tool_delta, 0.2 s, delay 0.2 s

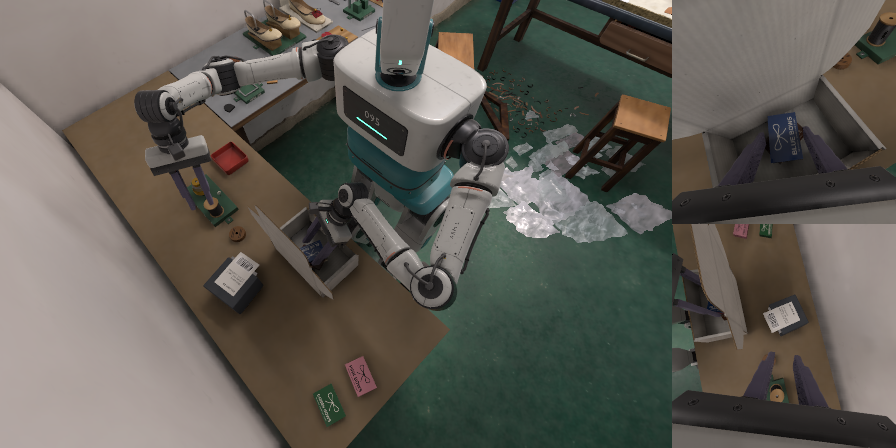R -389 717 456, 2 96 -29, -92 -9 -37, 34. L -123 929 404, -50 84 -21, -40 0 92, 69. Base. Camera 990, -5 88 47, 100 5 0

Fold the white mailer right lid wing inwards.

R500500500 L522504446500500500500 B500500500
